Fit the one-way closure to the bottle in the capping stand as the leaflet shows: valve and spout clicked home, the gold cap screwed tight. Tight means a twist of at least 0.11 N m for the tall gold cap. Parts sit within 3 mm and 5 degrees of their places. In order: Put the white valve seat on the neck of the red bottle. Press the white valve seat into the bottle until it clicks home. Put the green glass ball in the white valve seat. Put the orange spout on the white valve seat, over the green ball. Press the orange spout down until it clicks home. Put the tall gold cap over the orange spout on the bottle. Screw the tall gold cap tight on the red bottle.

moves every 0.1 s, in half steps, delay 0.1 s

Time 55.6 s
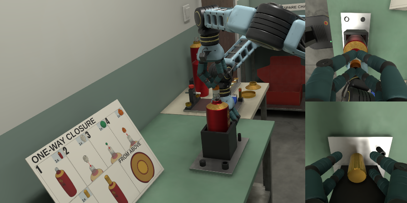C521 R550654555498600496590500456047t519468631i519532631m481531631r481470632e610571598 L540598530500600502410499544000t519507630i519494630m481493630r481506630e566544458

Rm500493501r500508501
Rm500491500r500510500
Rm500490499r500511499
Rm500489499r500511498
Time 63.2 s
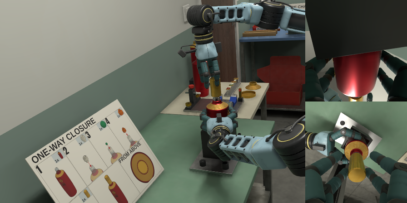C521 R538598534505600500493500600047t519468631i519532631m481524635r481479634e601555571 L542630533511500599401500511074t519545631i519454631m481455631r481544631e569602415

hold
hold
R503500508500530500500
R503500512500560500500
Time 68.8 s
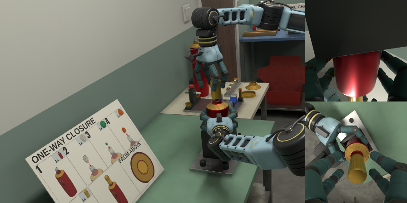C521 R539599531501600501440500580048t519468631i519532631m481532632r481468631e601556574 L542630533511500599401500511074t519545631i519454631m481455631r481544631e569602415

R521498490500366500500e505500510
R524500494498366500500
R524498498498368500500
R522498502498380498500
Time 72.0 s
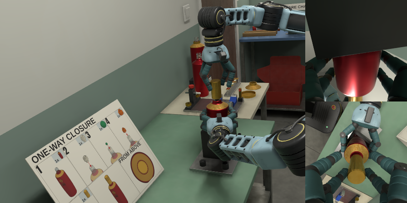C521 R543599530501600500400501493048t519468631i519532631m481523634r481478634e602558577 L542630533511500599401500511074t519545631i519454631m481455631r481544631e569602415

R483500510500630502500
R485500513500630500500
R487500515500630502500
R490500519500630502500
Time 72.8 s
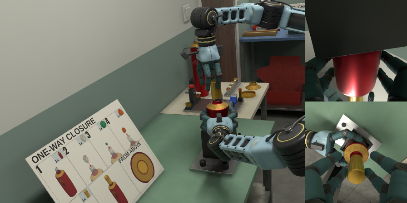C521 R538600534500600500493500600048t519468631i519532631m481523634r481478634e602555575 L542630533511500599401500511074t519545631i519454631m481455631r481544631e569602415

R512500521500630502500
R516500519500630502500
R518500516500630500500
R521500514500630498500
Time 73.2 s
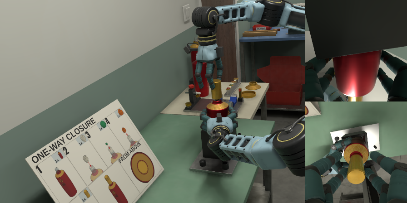C521 R539600538499600500566500575048t519468631i519532631m481522634r481478634e603553579 L542630533511500599401500511074t519545631i519454631m481455631r481544631e569602415

R523502510500630498500
R525502506500630500500
R526500502500630500500e513478509
R526500498502630500500
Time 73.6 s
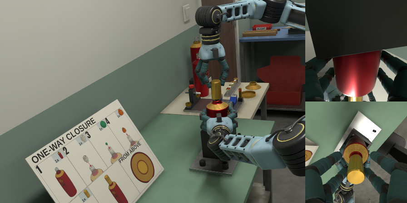C521 R542600539500600500600501505048t519468631i519532631m481522634r481477634e606551582 L542630533511500599401500511074t519545631i519454631m481455631r481544631e569602415

R523500492500630498500
R521500488500630498500
R519500486500630498500
R516500482500630500500
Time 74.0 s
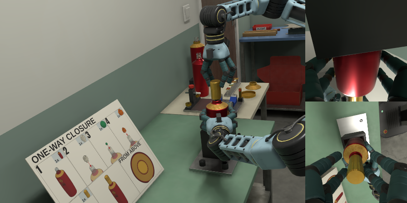C521 R546600538500600500574500433048t519468631i519532631m481522634r481477634e608547583 L542630533511500599401500511074t519545631i519454631m481455631r481544631e569602415

R514500481500630500500
R510502479500630500500
R506500479500628500500e501478472
R502500482498616500500
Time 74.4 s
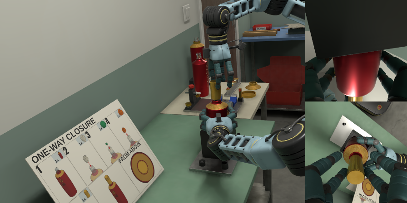C521 R547600535500600500504501400048t519468631i519532631m481522634r481477634e609543581 L542630533511500599401500511074t519545631i519455631m481455631r481544631e569602415

R500500484498598500500
R501500490498564500500
R502500496500532500500
R504500500
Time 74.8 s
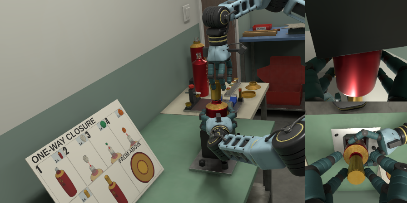C521 R547600532500600500452500412048t519468631i519532631m481522634r481478634e610540576 L542630533511500599401499511074t518545631i519455631m481455631r481544631e569602415

hold
hold
Rm500492498r500508498
R506500501500494500500m500497500r500503500
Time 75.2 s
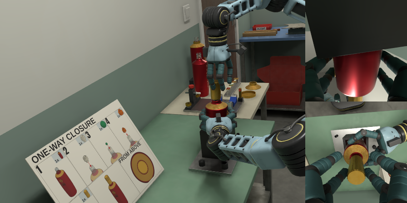C521 R546600532500600500450500413048t519468631i519532631m481523634r481478634e610539576 L542630533510500599401499510074t518545631i519455631m481455631r481544631e569602415

R509500505500468500500t500499500i500501500m500501500r500499500
R509500509500436500500t500496500i500504500m500503500r500496500
R507500515500404498500t500494500i500506500m500504499r500494499
R506498520500386500500t500498500i500503500m500512497r500487497
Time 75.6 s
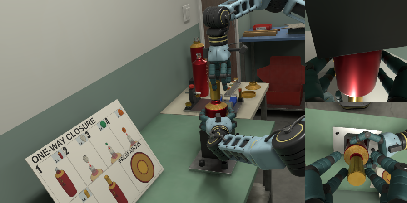C521 R547600533500600500472500404052t519465631i519534631m481525635r481476634e610540577 L541630533510500599401499510074t519546631i519455631m481456631r481544631e569602415

R502498522500376500500t500503500i500497500m500509497r500491497
R500498520500372500500t500505500m500505498r500495498
R496498518500370500500m500500499r500500499
R492498517500370500500
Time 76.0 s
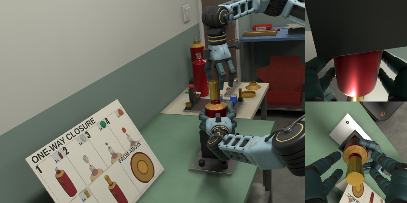C521 R547600537500600500545500410050t519467631i519533631m481534632r481466632e609544582 L541630533510500599401500510074t519546631i519455631m481456631r481545631e569602415

R489500515500370500500m500498500r500502500
R487498511500370500500e487520495
R485498507500370502500
R484498502500370502500
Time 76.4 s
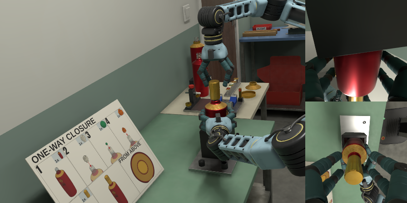C521 R544600539501600500595499469048t519468631i519532631m481532632r481468631e607548583 L541630533510500599401500510074t519546631i519456631m481456631r481545631e569602415

R486498497500370502500
R485498493500370502500
R487498489500370502500
R489500487500370500500
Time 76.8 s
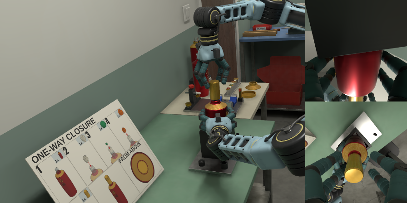C521 R540600539500600500589500546048t519468631i519532631m481532632r481468631e605552581 L541630533510500599401500510074t519546631i519456631m481456631r481545631e569602415

R491498485500370500500 Lt500471497i500540492m500541490
R494498482500370500500
R498498480500370502500
R502498480500370502500
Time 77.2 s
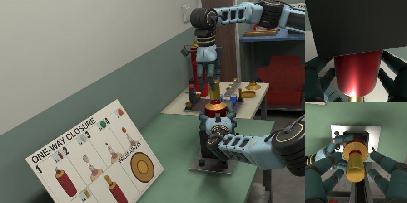C521 R538600536501600500530500595048t519468631i519532631m481532632r481468631e603555577 L541630533510500599401500510074t519546631i519456631m481456631r481545631e569602415

R506498479500370502500
R510498481498370500500
R514498481498370500500
R519498484500372500500e498502498
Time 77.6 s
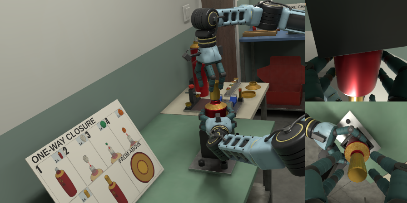C521 R538600532500600500453500588048t519468631i519532631m481532632r481468631e601556575 L541630533510500599401500510074t518546631i519456631m481456631r481545631e569602415

R521498486500372500500
R523498490500370500500
R526498494500370500500
R526498498500372500500
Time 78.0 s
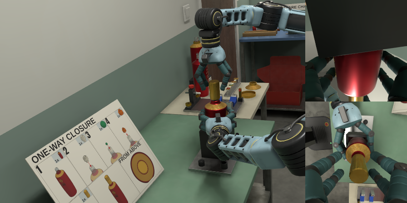C521 R541600530500600500404500529048t519468631i519532631m481532632r481468632e601557576 L541630533510500599401500510074t518546631i519456631m481456631r481545631e569602415

R524498502500384500500
R520498502500402500500
R514498503500436500500
hold
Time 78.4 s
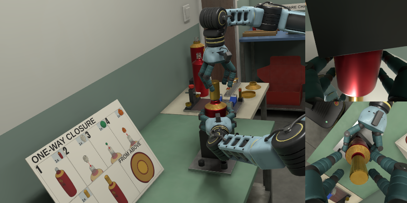C521 R544600530500600500405500468048t519468631i519532631m481532632r481468632e602558579 L541630533510500599401500510074t518546631i519456631m481456631r481545631e569602415

hold
hold
hold
R506498499500500500500
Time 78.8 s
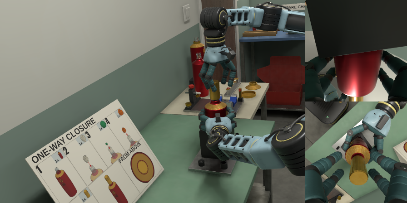C521 R545600530500600500410500456048t519468631i519532631m481532632r481468632e602558580 L541630534510500600401500510074t518547631i519456631m481456631r481545631e569602415

Rm500492500r500508500
Rm500493502r500507502
R504498500m500493502r500507502
Rm500494502r500508501
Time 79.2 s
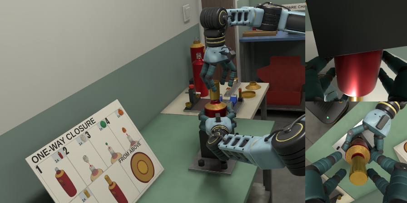C521 R545600530500600500410500455048t519468631i519532631m481528633r481474632e602558580 L541630534510500599401499510074t518547631i519456631m481456631r481545631e569602415

Rm500492501r500510500
Rm500491500r500511499
Rr500511498
Rr500512497
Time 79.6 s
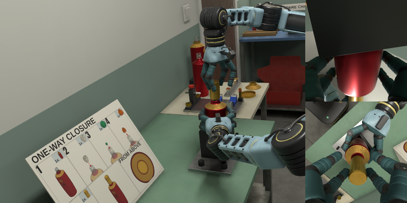C521 R544600530500600500410500455048t519468631i519532631m481526635r481480634e602558580 L541630534510500600401499510074t518547631i519456631m481456631r481545631e569602415

hold
Rm500491498r500510497
hold
hold
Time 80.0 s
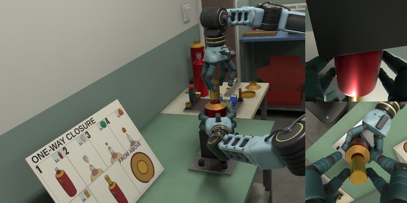C521 R545600530500600500410500455048t519468631i519532631m481527635r481482634e602558580 L541630534510500600401499510074t518547631i519456631m481456631r481545631e569602415

R500500498500530500500
R496500496500564500500
R489500495500598500500
R485500495500616500500
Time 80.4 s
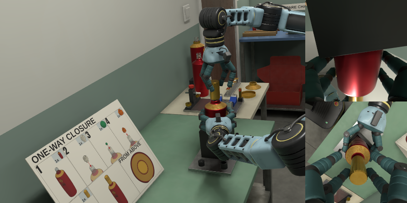C521 R544600530500600500403500477048t519468631i519532631m481527635r481482633e602558579 L541630534510500599401499510074t518547631i519456631m481456631r481545631e569602415

R482500500500624500500
R482500504500628500500
R485500509500630502500
R487500513500630502500e499492488
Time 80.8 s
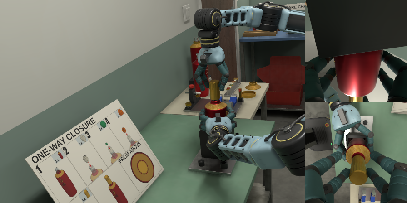C521 R540600530501600500413500549048t519468631i519532631m481527635r481482633e601558575 L541630534510500599401499510074t518547631i519456631m481456631r481545631e569602415

R492500517500630502500e501490494
R494500519500630502500
R498500520500630502500
R502500522500630500500
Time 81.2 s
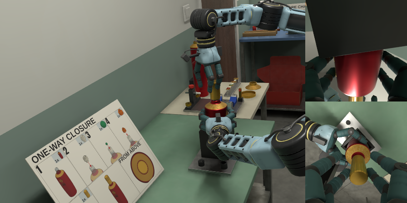C521 R537600532500600501474500597048t519468631i519532631m481527635r481482633e601556574 L541630534510500599401499510074t518547631i519456631m481456631r481545631e569602415

R506500524498630500500
R510500523500630500500
R514500521500630502500
R518500518500630500500
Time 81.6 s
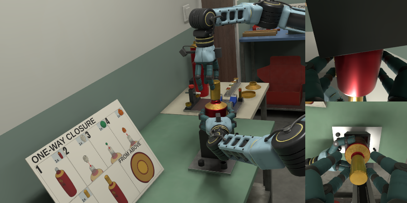C521 R537600536500600500550500586048t519468631i519532631m481527635r481482633e602555576 L541630534510500599401498510074t518547631i519456631m481456631r481545631e569602415

R524500516500628500500
R525500514500628500500e514484519
R527500508500630500500
R528500503500630500500
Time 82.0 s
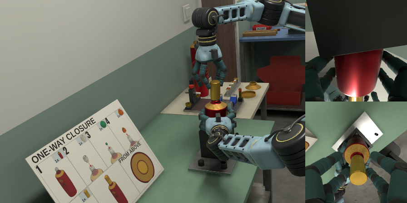C521 R539600539500600500597500526048t519468631i519532631m481526635r481482633e604552580 L541630534510500599401498510074t518547631i519456631m481456631r481545631e569602415

R528500499500630500500
R528500495500630498500
R525500492500630498500
R525500486500628498500
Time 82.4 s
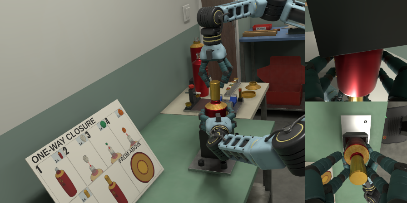C521 R544601539500600500586500449048t519468631i519532631m481526635r481482633e607549583 L541630533510500599401498510074t518547631i519456631m481456631r481545631e569602415

R521500484500628500500
R518500480500630500500e504476484
R514500479500630500500e504476480
R508500477500628500500e502478474
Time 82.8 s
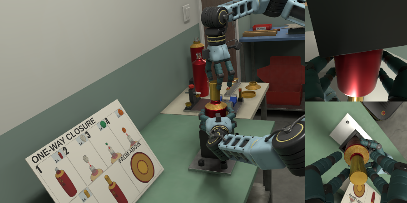C521 R546601536500600500525500403048t519468631i519532631m481527635r481482633e609545582 L541630533510500599401499510074t518547631i519456631m481456631r481545631e569602415

R504500480500616500500e498484474
R502500484500598500500e498488476
R503500490498564500500
R502500496498532500500
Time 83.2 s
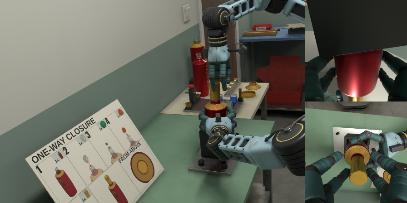C521 R547601533500600501464500407048t519468631i519532631m481527635r481482633e609541578 L541630533510500599401499510074t518547631i519456631m481457631r481545631e569602415

hold
hold
hold
Rm500495499r500505499
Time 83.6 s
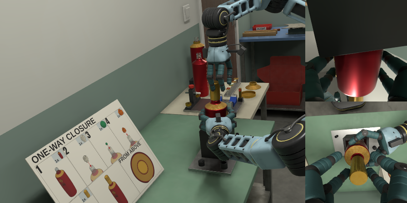C521 R546601533500600500451500413048t519468631i519532631m481527635r481482633e609540577 L541630533510500599401499510074t518547631i519456631m481457631r481545631e569602415

R504500500500494500500m500501500r500501500
R506500503500470500500t500498500i500502500m500502500r500498500
R507498507500440500500t500495500i500505500m500504499r500496499
R505498512500410500500m500508498r500490499
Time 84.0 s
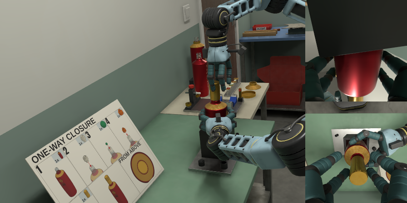C521 R547601533500600500460500408050t519467631i519533631m481529635r481480633e609541578 L541630533510500599401499510074t518547631i519456631m481457631r481545631e569602415

R503498516500390500500t500500499i500501500m500508497r500483497
R502498518500380500500t500504500i500496500m500503498r500488498
R498500518500376500500t500504500m500499498r500495499
R496498516500376500500r500501500
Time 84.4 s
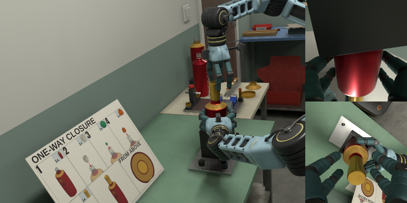C521 R547601535500600500515500401053t519466631i519535631m481535632r481467631e609544581 L541630533510500599401499510074t518547631i519456631m481457631r481545631e569602415

R493500515500376502500m500498499r500502500
R491498513500376502500
R487498511500376502500m500499500
R485498507500376500500
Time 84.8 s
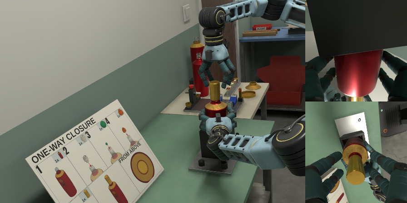C521 R544601538500600500584500446048t519468631i519532631m481532631r481468631e608548583 L541630533510500599401499510074t518547631i519456631m481457631r481545631e569602415

R484498503500376500500
R486500499500376502500
R485498495500376502500e488512481
R487500493500376502500
